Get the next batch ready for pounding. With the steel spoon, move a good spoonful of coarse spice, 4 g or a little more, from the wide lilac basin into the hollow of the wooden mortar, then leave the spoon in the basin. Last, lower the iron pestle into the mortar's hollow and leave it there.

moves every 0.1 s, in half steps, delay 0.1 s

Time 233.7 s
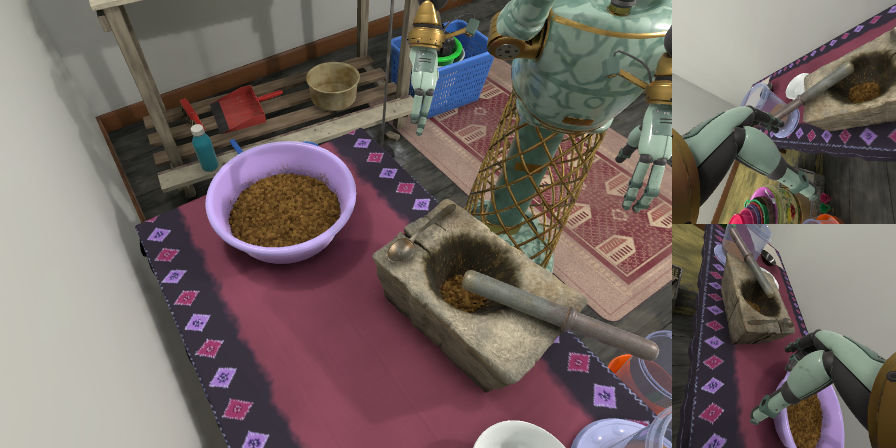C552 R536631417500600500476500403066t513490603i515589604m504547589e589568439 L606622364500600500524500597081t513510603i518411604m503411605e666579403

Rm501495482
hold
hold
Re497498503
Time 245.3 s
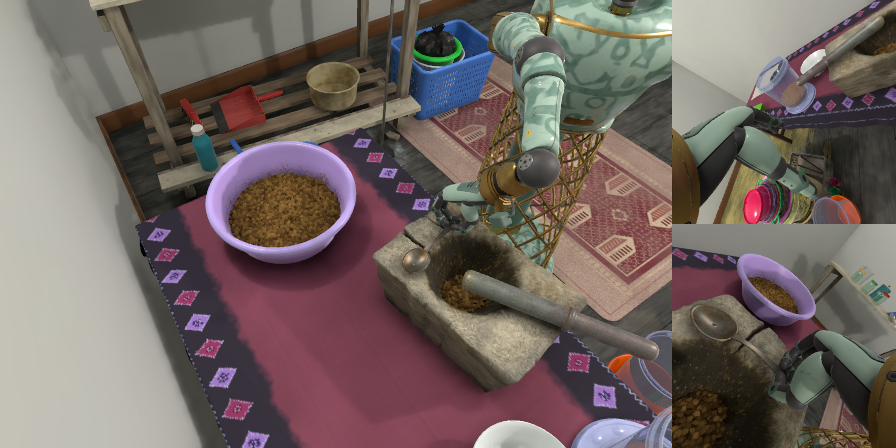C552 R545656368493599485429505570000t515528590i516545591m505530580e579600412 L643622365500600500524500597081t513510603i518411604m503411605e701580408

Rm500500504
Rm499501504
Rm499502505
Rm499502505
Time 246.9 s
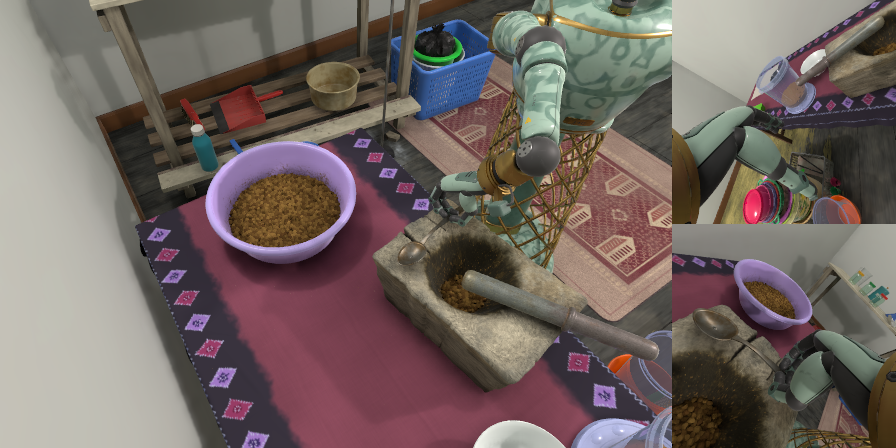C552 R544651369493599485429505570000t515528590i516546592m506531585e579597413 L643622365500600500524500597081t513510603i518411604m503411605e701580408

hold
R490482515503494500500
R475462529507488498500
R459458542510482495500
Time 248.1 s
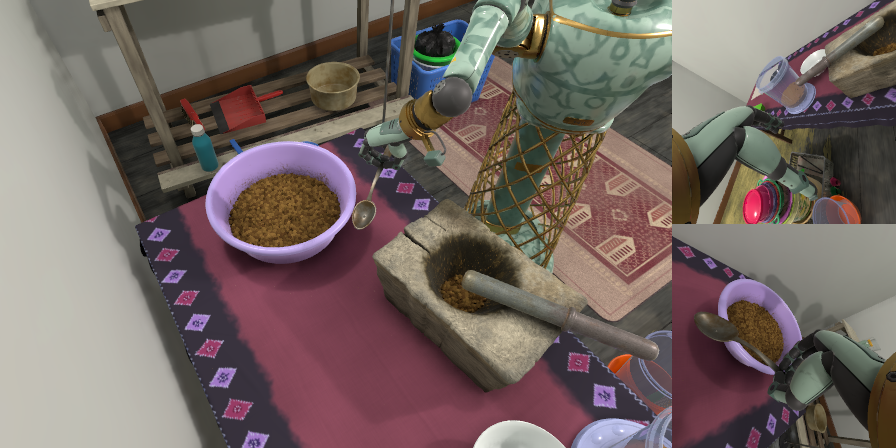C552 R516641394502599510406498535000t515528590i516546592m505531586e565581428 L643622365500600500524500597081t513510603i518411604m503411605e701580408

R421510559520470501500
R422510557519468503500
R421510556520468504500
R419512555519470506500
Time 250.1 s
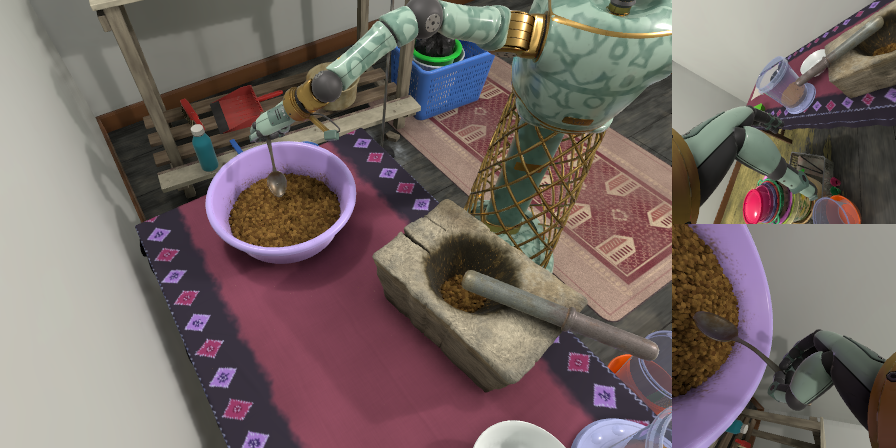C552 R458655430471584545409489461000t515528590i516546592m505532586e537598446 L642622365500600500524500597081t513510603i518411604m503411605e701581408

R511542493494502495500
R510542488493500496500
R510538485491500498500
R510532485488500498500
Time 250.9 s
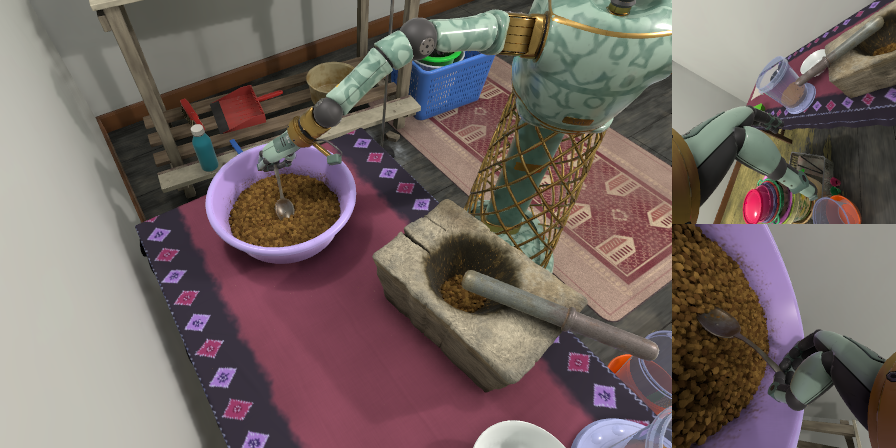C552 R461671423477592531407489464000t515528590i516546592m504531586e535607443 L642622365500600500524500597081t513510603i518411604m503411605e702581408

R509524487475500495500
R510522485477500493500
R510520485477500493500
R509518487475500495500
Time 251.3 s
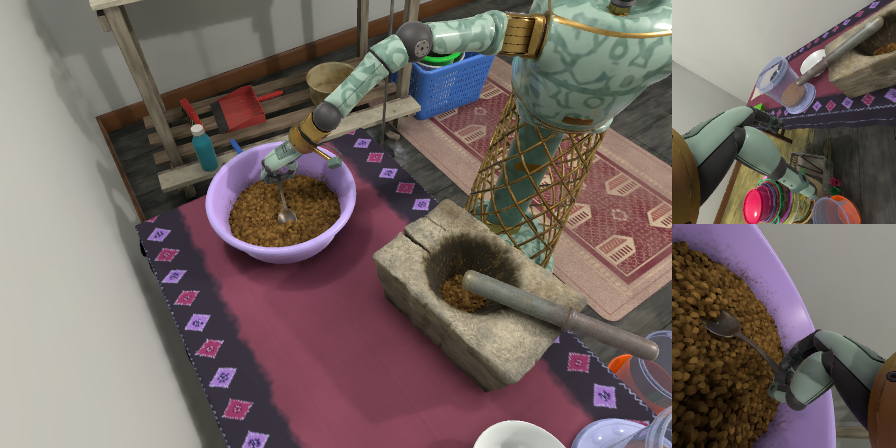C552 R462677419482597514407487466000t515528590i516546592m505531586e534610445 L642622365500600500524500597081t513510603i518411604m503411605e701581408

R509518484477500496500
R510518485478500495500
R510514488477500493500
R509508492474500494500
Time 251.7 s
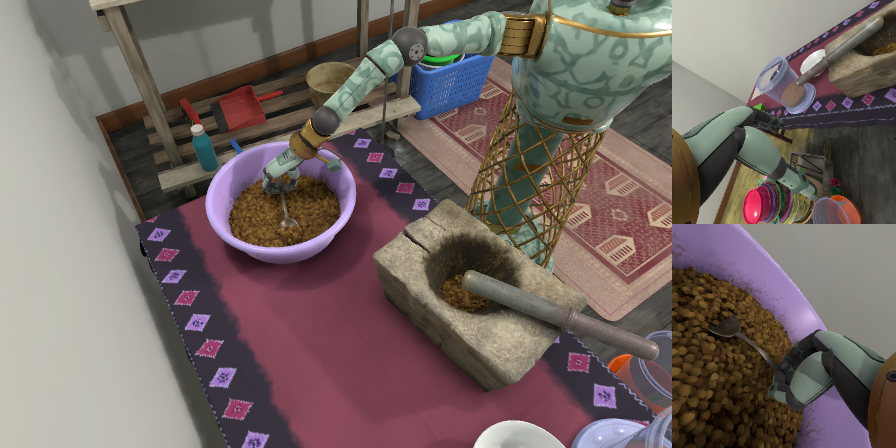C552 R463682415486599497406486469000t515528590i516546592m505531586e533614448 L642622365500600500524500597081t513510603i518411604m503411605e701581408

R507502495471500494500
R506492500474500494500
R505480507478500495500
R505472510480500496500
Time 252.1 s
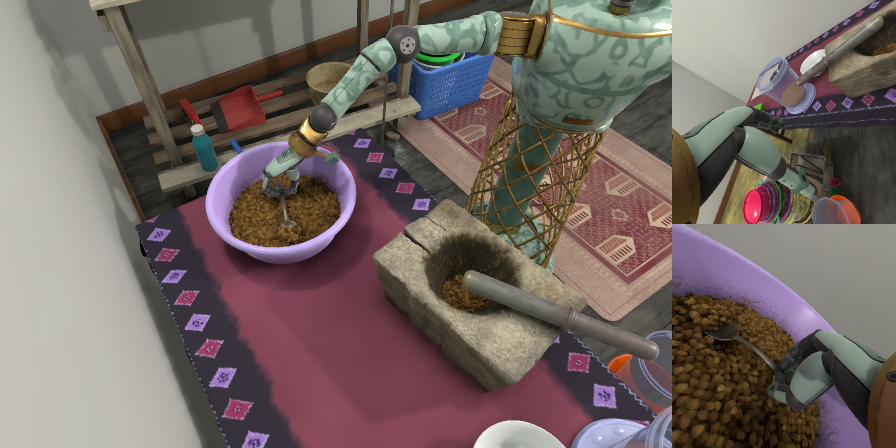C552 R463682413491597477405485472000t515528590i516546592m505531586e531617455 L642622365500600500524500597081t513510603i518411604m503411605e702581408

R505468510483500496500m499500501
R505470510487500497500
R505476507488500498500m499501502
R506482505491498498500
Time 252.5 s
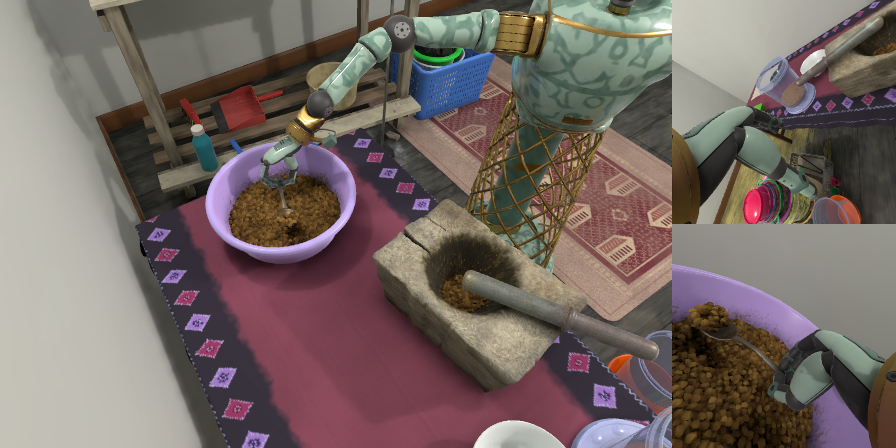C552 R463676414494594467405484474000t515528590i516546592m504531586e530616463 L642622365500600500524500597081t513510603i518411604m503411605e702581408

hold
hold
hold
hold
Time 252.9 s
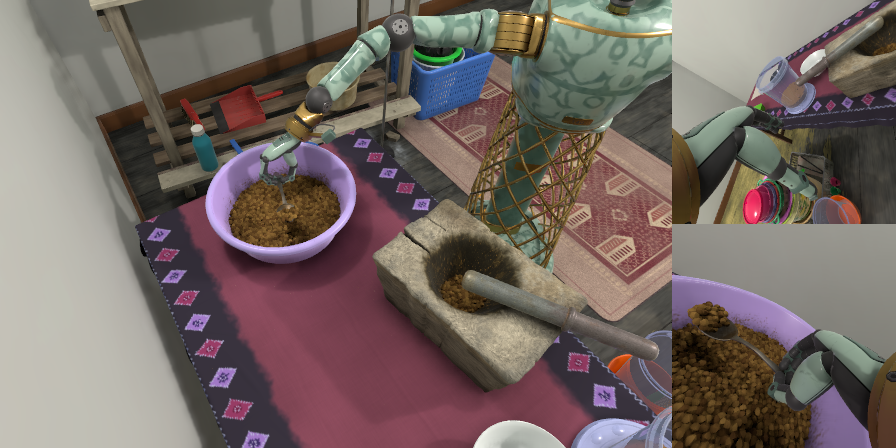C552 R463674414495593463405484474000t515528590i516546592m504531587e530617466 L642622365500600500524500597081t513510603i518411604m503411605e701581408

hold
hold
R508492509509504502500
R510488516517508501500e503466487
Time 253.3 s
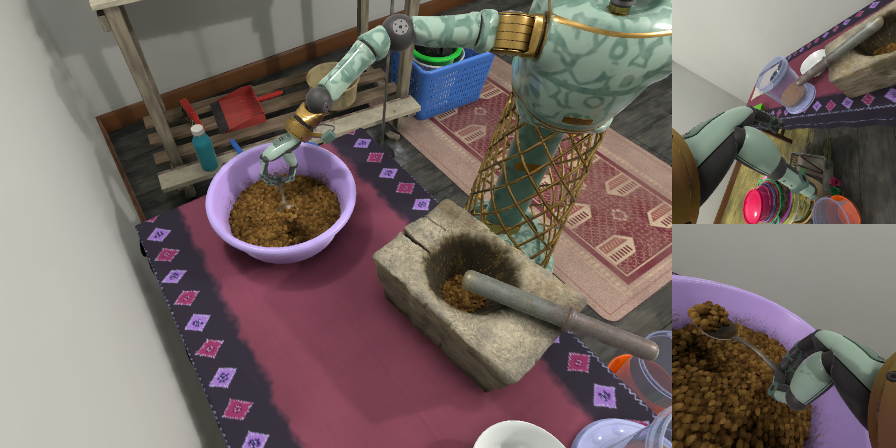C552 R463675415495593464405485474000t515528590i516546592m504531587e530617466 L642622365500600500524500597081t513510603i518411604m503411605e701581408

R510480522524510502500e505456478
R509478526530512505500e510450464
R508476528535514506500e513454456
R509476523534516503500
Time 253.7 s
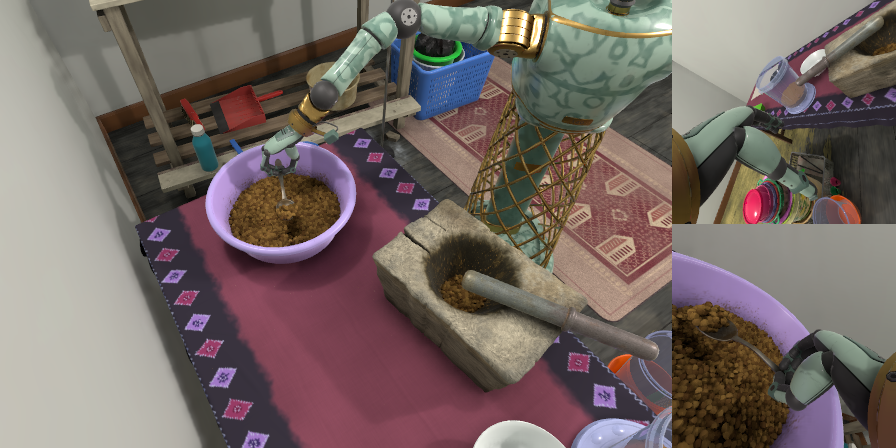C552 R464671420490598484403486479000t515528590i516546592m504531587e531607461 L642622365500600500524500597081t513510603i518411604m503411605e702581408

R510478519534516503500
R510480516534514503500
R510482513534514503500
R509484511533514504500
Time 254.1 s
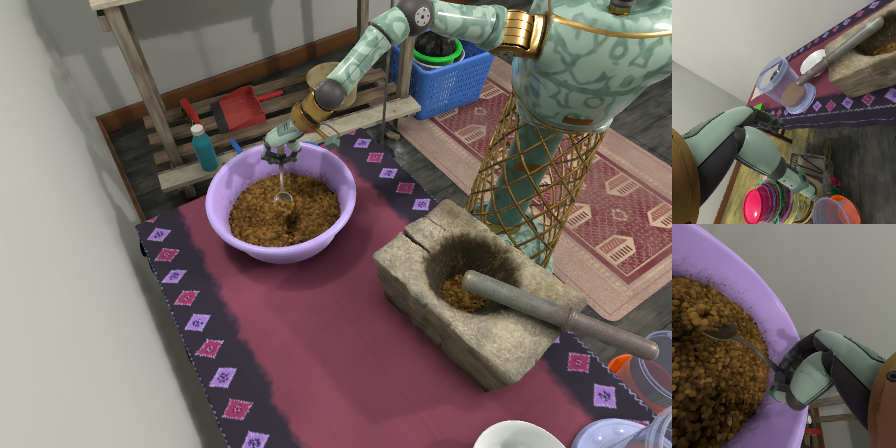C552 R465666424487598512402488487000t515528590i516546592m504531587e534601452 L642622365500600500524500597081t513510603i518411604m503411605e701581408

R508486506533512504500
R507490504529512503500
R506502500521508503500
R505514494513506500500
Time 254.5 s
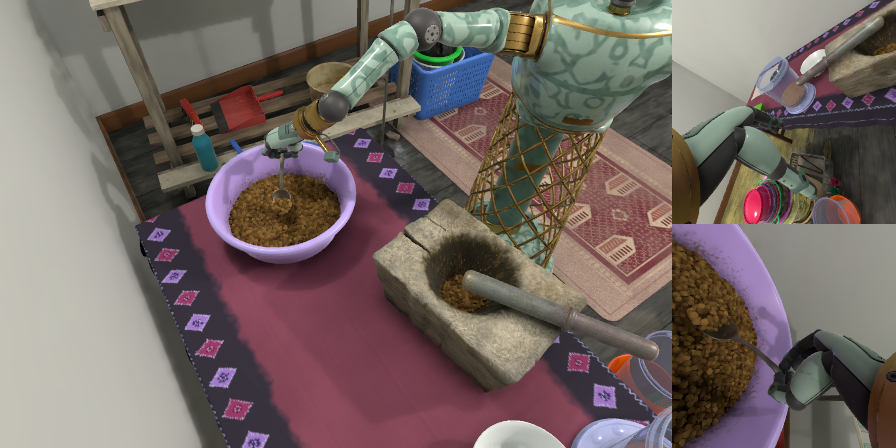C552 R465664426486593535401488494000t515528590i516546592m504531587e537603443 L642622365500600500524500597081t513510603i518411604m503411605e701581408

R504526493
R505534491497500500500
R505534488490500502500
R505532488486500501500
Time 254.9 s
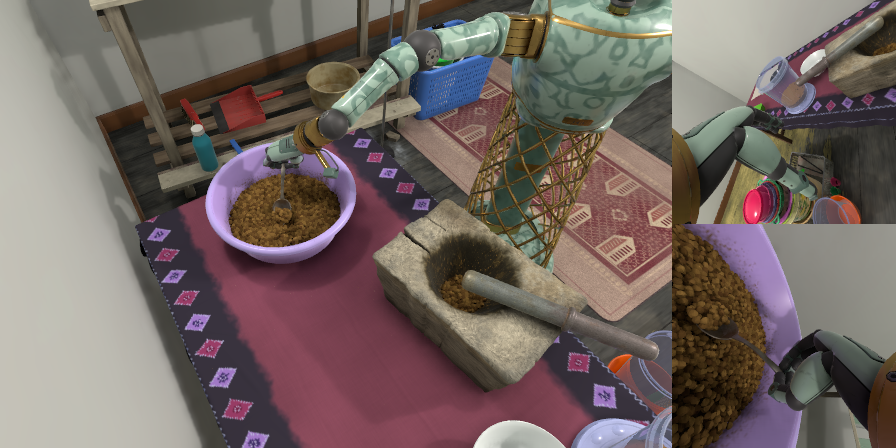C552 R465671423487592538401488495000t515528590i516546592m504531587e537611439 L642622365500600500524500597081t513510603i518411604m503411605e701581408

R504530485482500500500m501500499
R504528485477500502500
R504524485475500502500
R504522485476500501500
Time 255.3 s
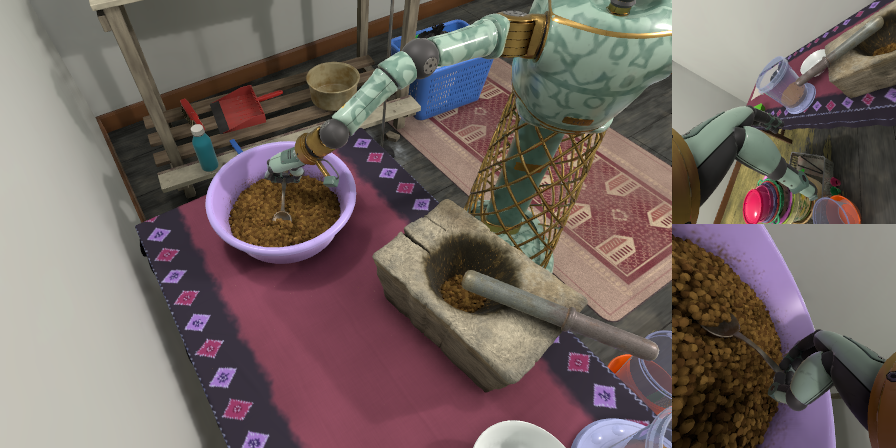C552 R465678419486596524401487497000t515528590i516546592m504531586e537614438 L642622365500600500524500597081t513510603i518411604m503411605e701581408

R504518485476500501500
R504516485477500502500
R505512488476500501500
R505508491475498502500
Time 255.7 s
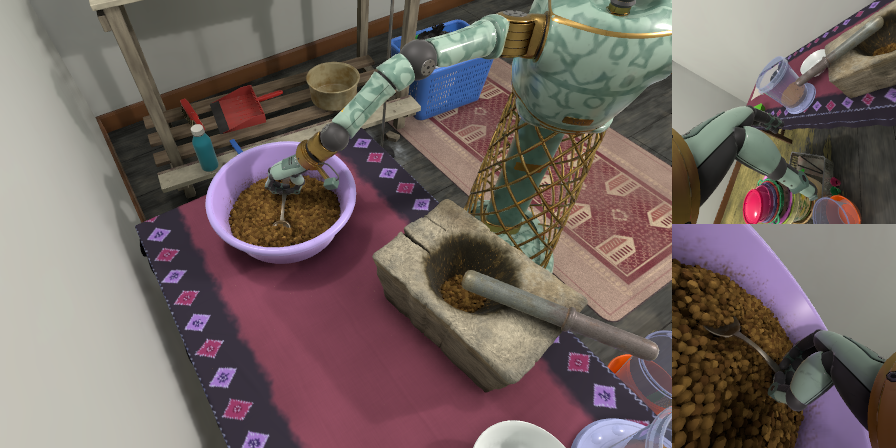C552 R465682415486599509401486500000t515528590i516546592m505531586e536616439 L642622365500600500524500597081t513510603i518411604m503411605e701581408

R504500495475500502500
R504494498476500501500
R505484504479500500500e497482510
R506478508480500502500e499474510
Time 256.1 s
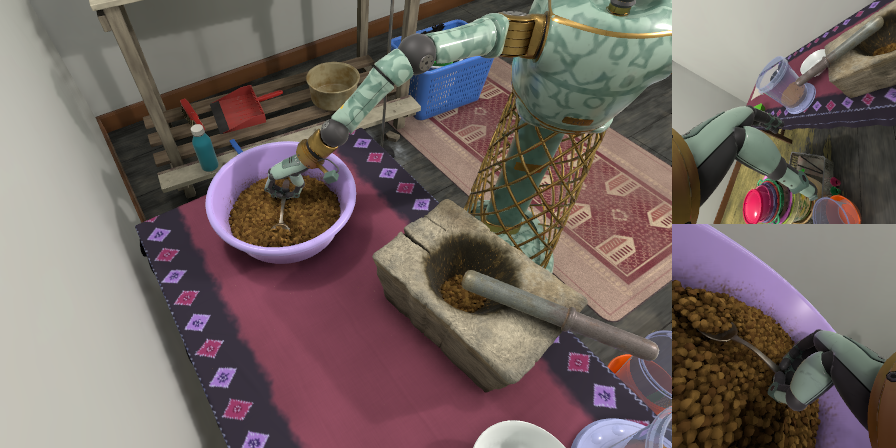C552 R465682413485598488401486502000t515528590i516546592m505531586e536614441 L642622365500600500524500597081t513510603i518411604m503411605e701581408

R507474511483500501500e506474500
R507472511484500500500m500500501
R506476508486500501500
R506482508489500501500e519498466
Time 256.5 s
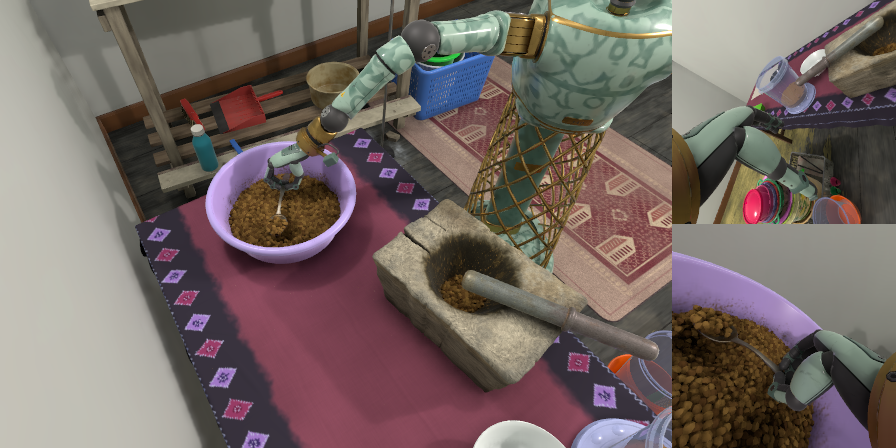C552 R465677414485596475401486504000t515528590i516546592m505531586e536607441 L642622365500600500524500597081t513510603i518411604m503411605e701581408

R506488505m499500501
hold
R505498504499500502500
hold
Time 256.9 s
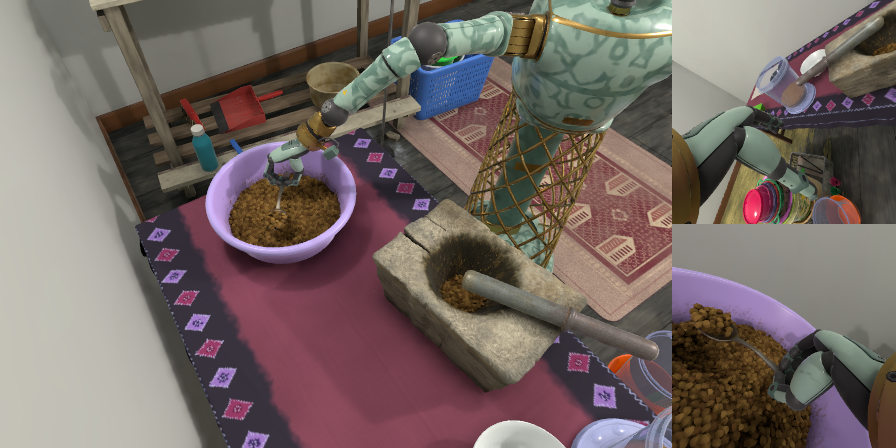C552 R465675414485595472401486504000t515528590i516546592m504530587e539606437 L642622365500600500524500597081t513510603i518411604m503411605e701581408

hold
hold
hold
hold
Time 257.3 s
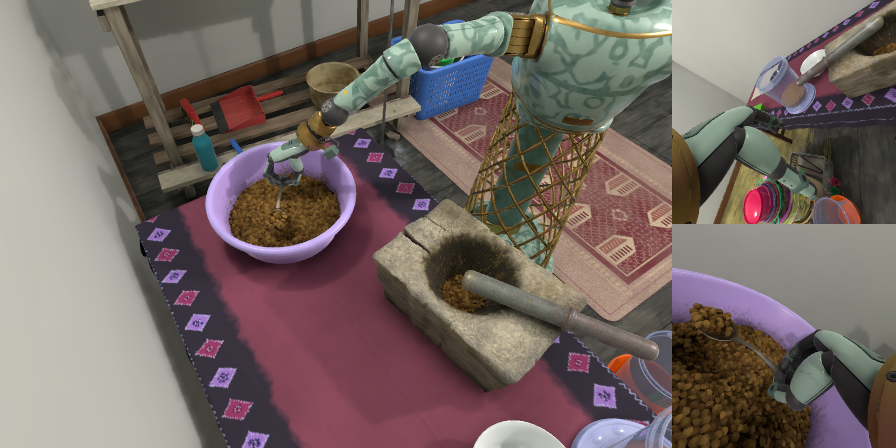C552 R465675414485595472401485504000t515528590i516546592m504530587e539607436 L642622365500600500524500597081t513510603i518411604m503411605e701581408

R510482498500498500500
R513464490500494500500
R521452481500490500500
R526448475500486500500
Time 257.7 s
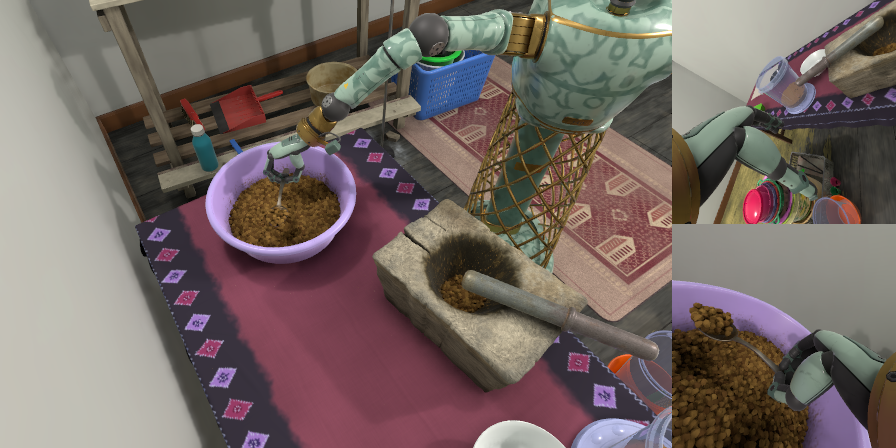C552 R466670412486595471401485501000t515528590i516546592m504530587e539603438 L642622365500600500524500597081t513510603i518411604m503411605e701581408

R532452469500482500500
R537458463500480500500
R542464460498478499500e518474494
R542470460498476499500
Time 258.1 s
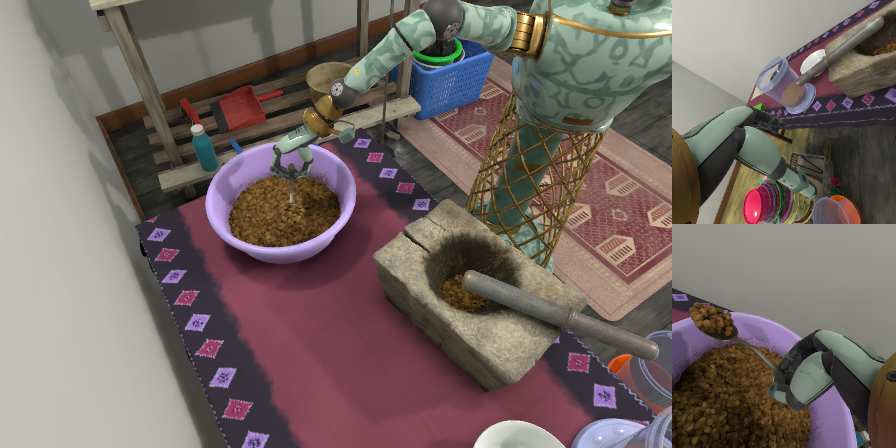C552 R473659404489595470402485487000t515528590i516546592m504530587e544594437 L642622365500600500524500597081t513510603i518411604m503411605e701581408

R542472460499476502500
R545474459499476502500
R548478459500474500500
R548480459500474500500
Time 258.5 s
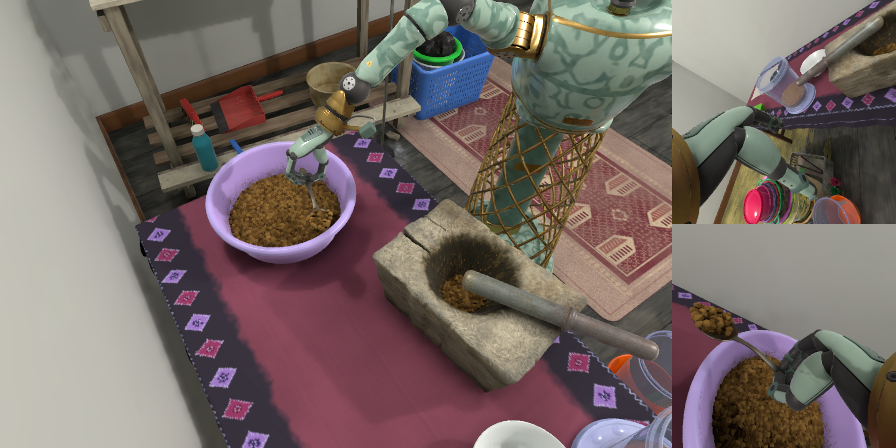C552 R482653394495594468406485470000t515528590i516546592m504530587e547589438 L642622365500600500524500597081t513510603i518411604m503411605e701581408

R548482459500474500500
R549484461500474500500
R551486462498474499500
R554486462497474500500
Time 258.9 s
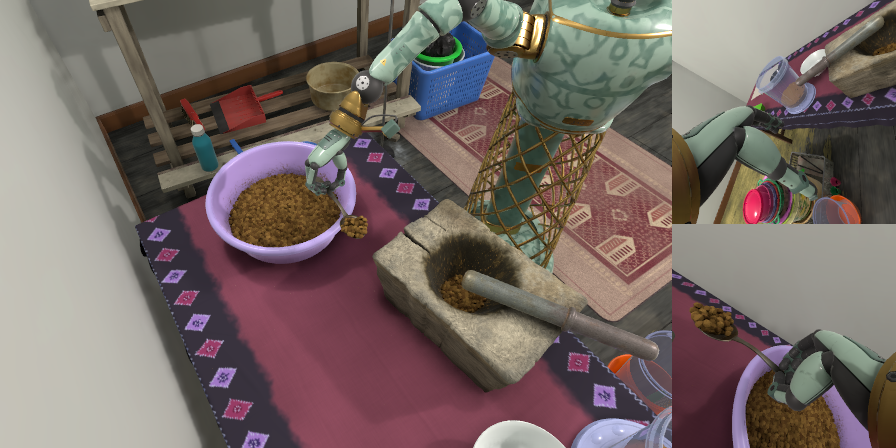C552 R491650386500595468413485454000t515528590i516546592m504530587e551586436 L642622365500600500524500597081t513510603i518411604m503411605e701581408

R554486462499472502500e510494495
R555488463500472500500e509496492
R557490464500472500500
R560492464500472500500
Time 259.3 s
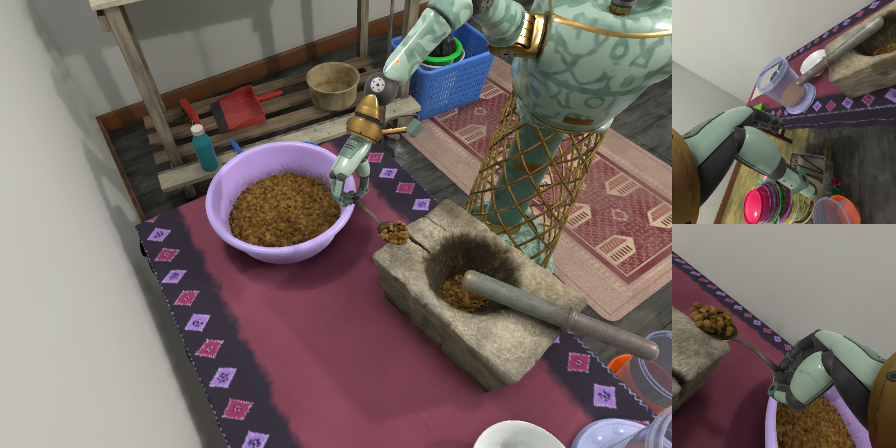C552 R504647376508595469426484435000t515528590i516546592m504530587e554583435 L642622365500600500524500597081t513510603i518411604m503411605e701580408

R560494467498472499500
R560496467498470499500
R560500470499470502500
R559506471499472502500
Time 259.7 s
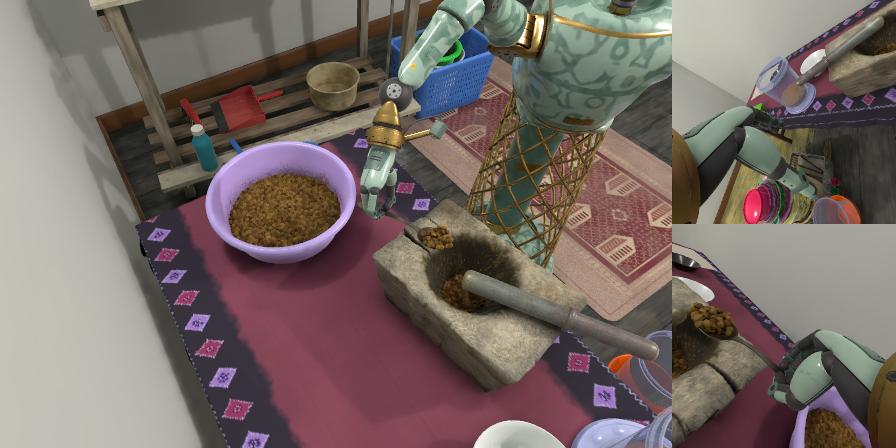C552 R517646368514595471442484420000t515528590i516546592m504530587e557582433 L642622365500600500524500597081t513510603i518411604m503411605e701580408

R551508477498478499500
R539510486498484499500
R521508494500490500500
R508502499
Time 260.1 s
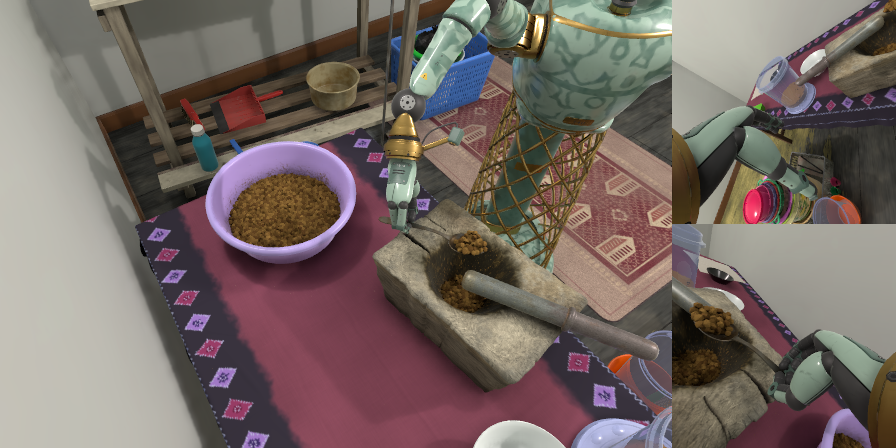C552 R526648363519594473455484412000t515528590i516546592m504530587e558583431 L642622365500600500524500597081t513510603i518411604m503411605e701580408

hold
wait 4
R504500501
hold
hold
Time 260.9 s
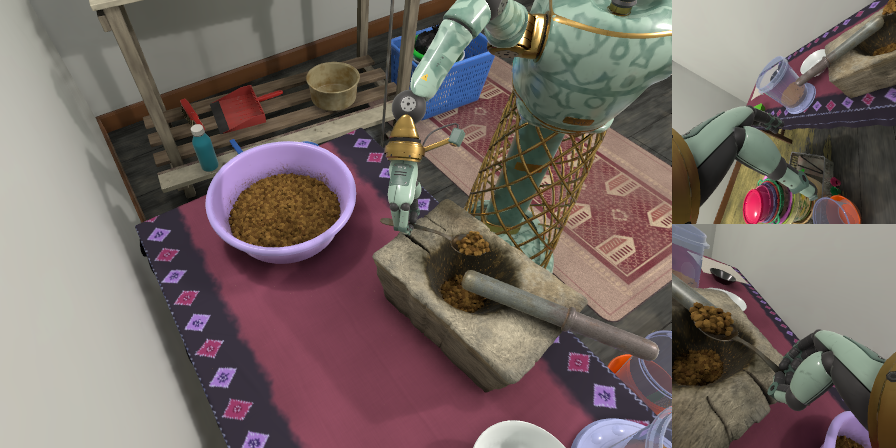C552 R527649363519595473456484412000t515528590i516546592m504530587e558584431 L642622365500600500524500597081t513510603i518411604m503411605e701580408

hold
R498494499501494508500e498506496
R494490495501490517500
R494488492502486523500
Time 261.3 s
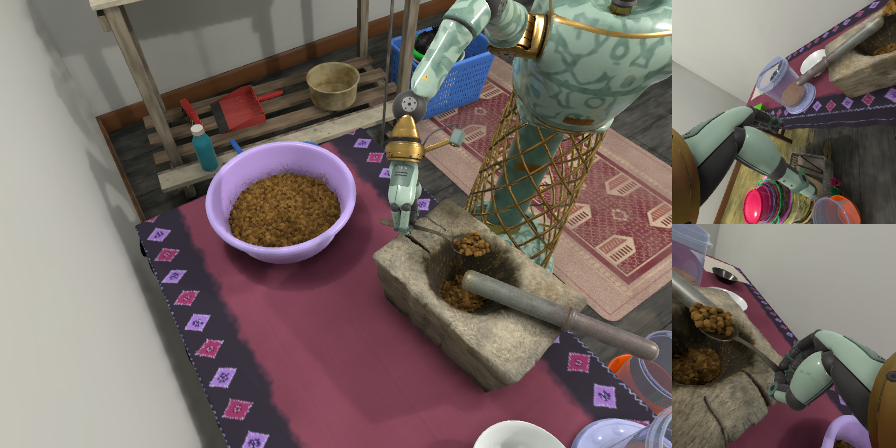C552 R526648362515595474459483410000t515528590i516546592m504530587e558584431 L642622365500600500524500597081t513510603i518411604m503411605e701580408

R496486489505482528500
R498484487505480531500
R499484489503480531500
R503484490503484531500
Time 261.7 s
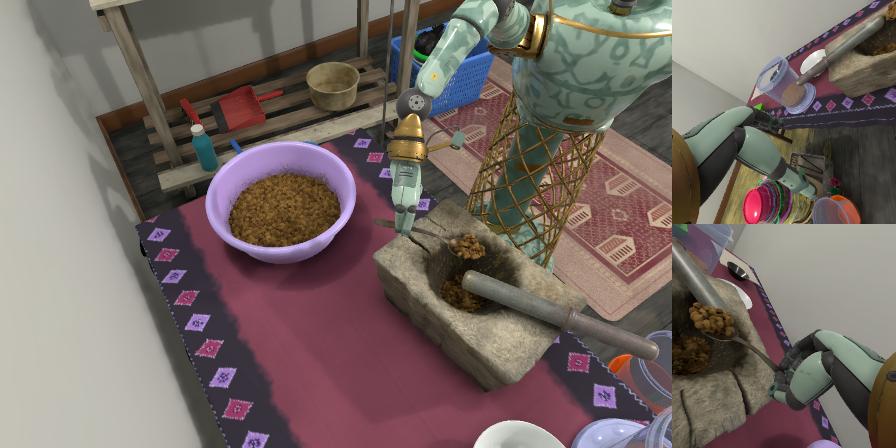C552 R524645359498598479476479405000t515528590i516546592m504530587e560584429 L642622365500600500524500597081t513510603i518411604m503411605e701580408

R508482491504486532500
R515480495503490534500
R521480497500494534500
R524482499499494536500
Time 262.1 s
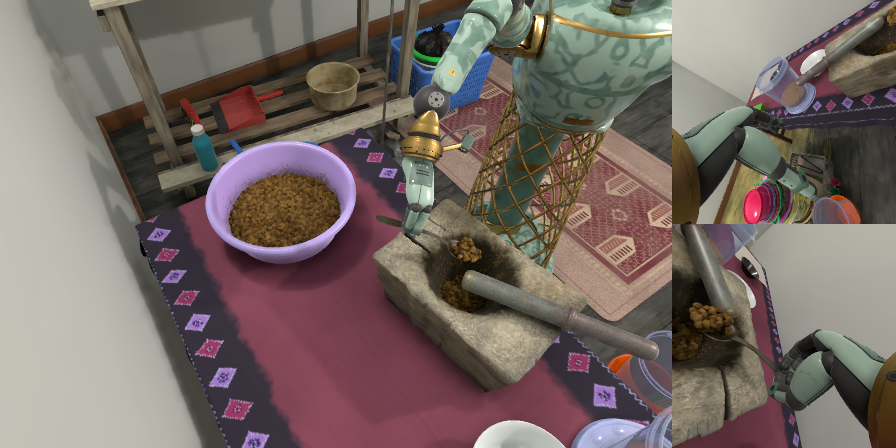C552 R525641357476595480491477403000t515528590i516546592m504530587e564582428 L642622365500600500524500597081t513510603i518411604m503411605e701580408

R524484499500494537500
R526486501501496535500e478498520
R528486501501496535500
R531486497500494537500
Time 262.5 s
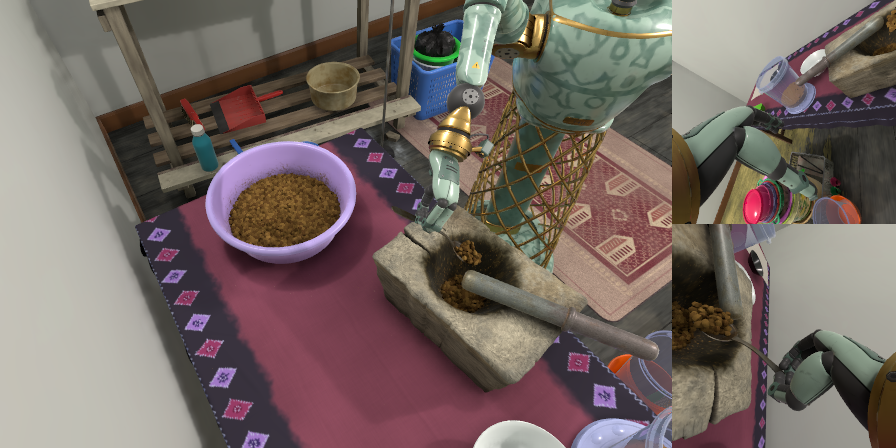C552 R529638356454586479500476403000t515528590i516546592m504530587e561578435 L642622365500600500524500597081t513510603i518411604m503411605e701580408

R534486497501492535500
R535486496503492537500
R535488496503494537500
R538490496503494534500
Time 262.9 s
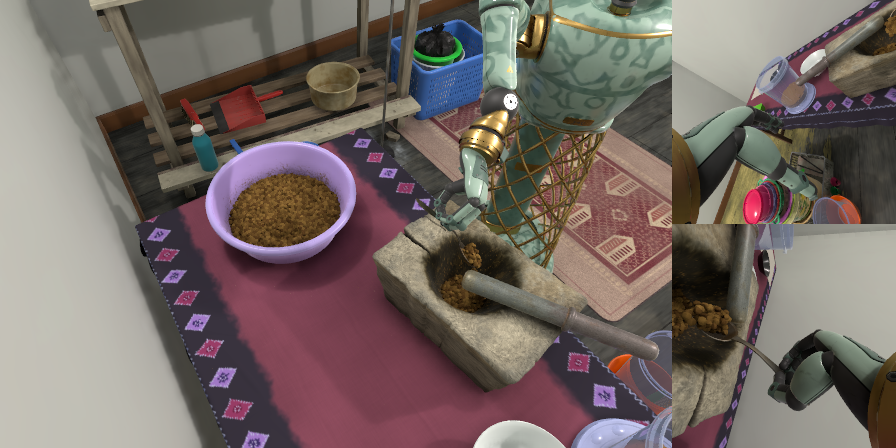C552 R536633354431568476513480403000t515528590i516546592m504530587e563577434 L642622365500600500524500597081t513510603i518411604m503411605e701581408

R535490496504492532500
R531494497504492529500
R524496499502494523500
R513498500501498511500
